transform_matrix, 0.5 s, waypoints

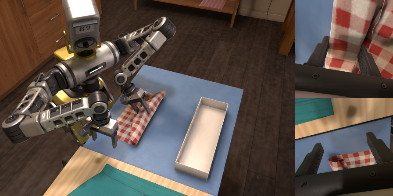R 414 -201 892, -1 0 -100, -93 -35 1, 80. L 348 77 805, 51 20 -84, -78 -30 -55, 50. Base. Camera 995 -549 1726, -52 52 -68, 71 71 0
right matrix: 0.355 -0.935 -0.011 0.414 -0.935 -0.355 0.004 -0.201 -0.007 0.009 -1.000 0.892; gripper: 0.080
left matrix: 0.361 -0.780 0.511 0.348 -0.932 -0.300 0.202 0.077 -0.004 -0.549 -0.836 0.805; gripper: 0.050
base: 0.000 0.000 0.000

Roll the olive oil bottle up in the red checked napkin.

right matrix: 0.355 -0.935 -0.011 0.415 -0.935 -0.355 0.004 -0.201 -0.008 0.009 -1.000 0.892
left matrix: 0.357 -0.459 0.813 0.349 -0.934 -0.178 0.310 0.077 0.002 -0.870 -0.492 0.800; gripper: 0.060
